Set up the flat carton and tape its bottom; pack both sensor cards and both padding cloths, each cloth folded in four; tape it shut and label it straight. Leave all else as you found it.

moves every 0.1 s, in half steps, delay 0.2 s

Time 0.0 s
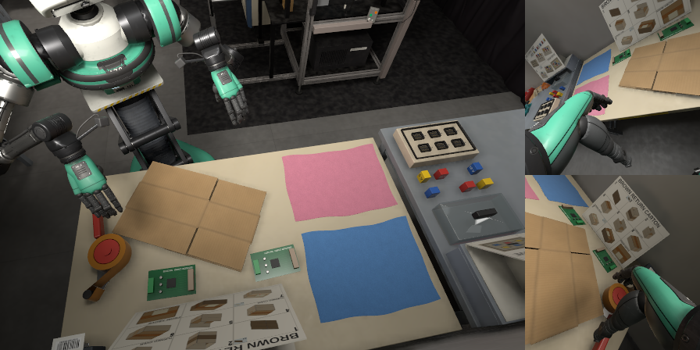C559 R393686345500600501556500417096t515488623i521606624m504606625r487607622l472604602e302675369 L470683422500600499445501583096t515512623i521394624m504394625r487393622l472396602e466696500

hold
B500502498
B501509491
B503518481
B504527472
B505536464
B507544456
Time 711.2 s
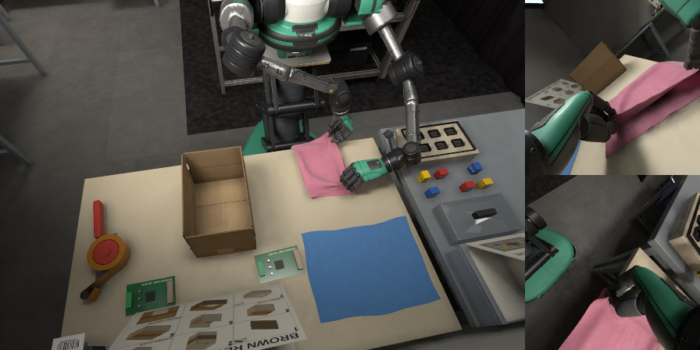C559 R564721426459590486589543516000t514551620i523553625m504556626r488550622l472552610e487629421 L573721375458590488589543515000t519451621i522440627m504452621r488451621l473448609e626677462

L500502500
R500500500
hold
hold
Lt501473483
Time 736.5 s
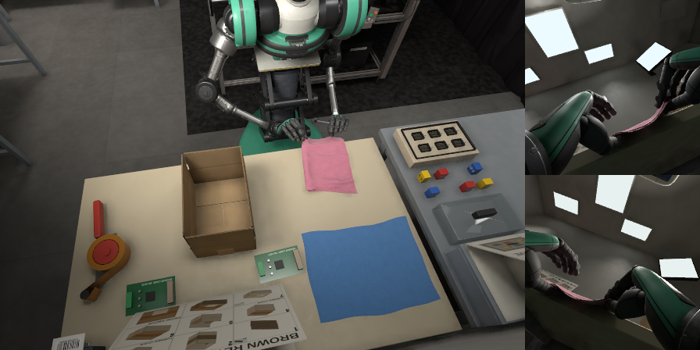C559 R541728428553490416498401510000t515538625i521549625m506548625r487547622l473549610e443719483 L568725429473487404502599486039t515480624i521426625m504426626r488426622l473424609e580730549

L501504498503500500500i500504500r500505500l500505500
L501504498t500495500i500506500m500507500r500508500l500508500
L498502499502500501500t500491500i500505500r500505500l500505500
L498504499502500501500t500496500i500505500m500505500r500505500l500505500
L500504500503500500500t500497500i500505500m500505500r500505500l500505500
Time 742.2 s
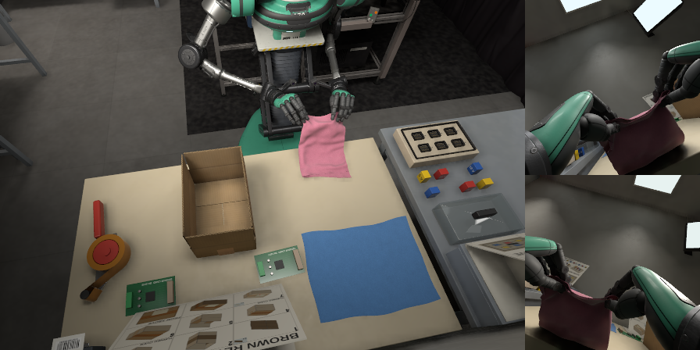C559 R538700428557530424505406466000t515539625i521550626m506548625r487547622l473549610e431691501 L565701430479532408495594534000t515459625i522448626m502453625r487453622l473451609e576702565

hold
hold
hold
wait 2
L497498500502504501500e503500500
L492496501503506500500e506502500
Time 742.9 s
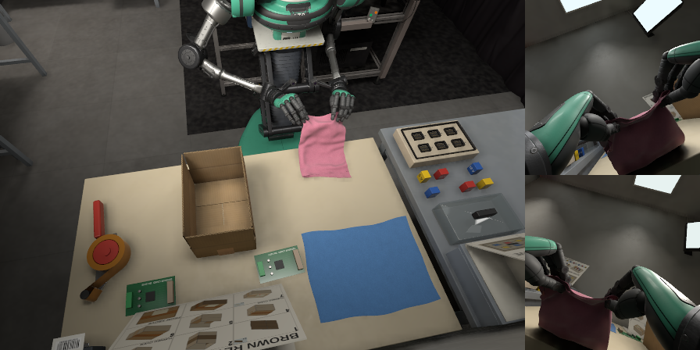C559 R538700428557530424505406466000t515539625i521550626m506548625r487547622l473549610e431691501 L565701430479532408495594534000t515459625i522448626m502453625r487453622l473451609e576702565

L489496501503508500500e507502498
L486496501504512501500e508502499
L485496502507514501500e511500499
L485500502509514502500e514502499
L486500504511514502500e514502499
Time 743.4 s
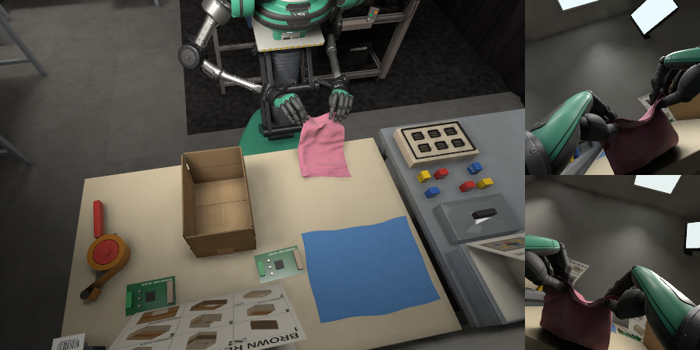C559 R538700428557530424505406466000t515539625i521550626m506548625r487547622l473549610e431691501 L563700430473534410496593536000t515459625i522448626m502453625r487453622l473451609e577703565

L486502504513514503500e517502499
L489502504514512502500e517502499
L492506503517510502500e518502497
L499504502517506502500e518502497
L503504500517504504500e520500499
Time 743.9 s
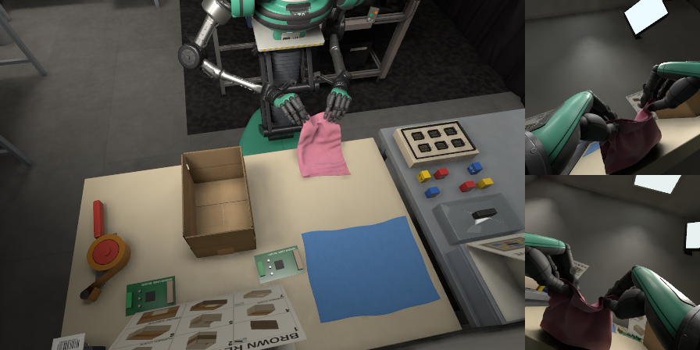C559 R538700428557530424505406466000t515539625i521550626m506548625r487547622l473549610e431691501 L559701431462542418500589546000t515459625i522448626m502453625r487453622l473451609e580703564

L506504500517502504500
L510502498516498503500e518500497
L514500496513496503500e517502499
R500500500 L517496496512494505500e515502498
L517496496510492504500e513500498
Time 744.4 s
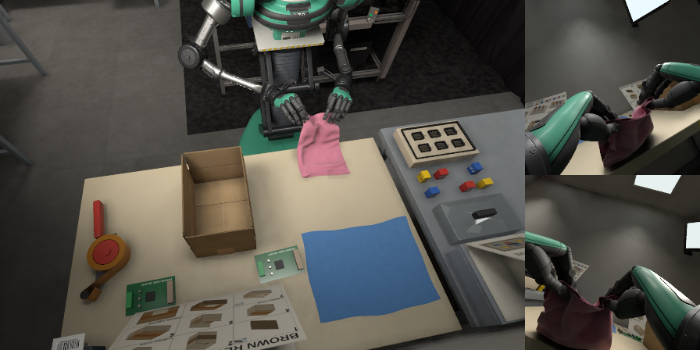C559 R538700428557530424505406466000t515539625i521550626m506548625r487547622l473549610e431690501 L559703431459553426500581559000t515459625i522448626m502453625r487453622l473451609e585703564

L517494496507492504500e511500499
L515492498506492505500e508500499
L515492498505492504500e507500498
L511492496503494503500e506500500
L507494498502496501500e504500498
